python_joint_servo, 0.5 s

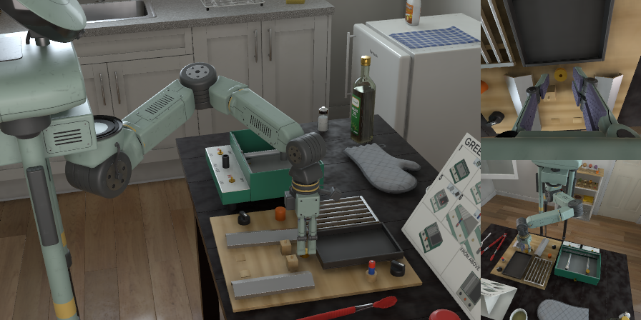R joints -39 105 97 111 78 78 -56, 674 -126 53, -1 0 -100, -22 -97 1, 42. Torso joints 619. Base. Camera 150 -1312 939, 27 85 -45, 95 -31 -4
arm.servo_j([-0.684, 1.835, 1.699, 1.931, 1.355, 1.361, -0.981])
arm.gripper.move(0.042)
torso.move(0.619)
base.move(0.000, 0.000, 0.000)

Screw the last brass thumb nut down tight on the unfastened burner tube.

arm.servo_j([-0.675, 1.805, 1.742, 1.933, 1.399, 1.330, -0.975])
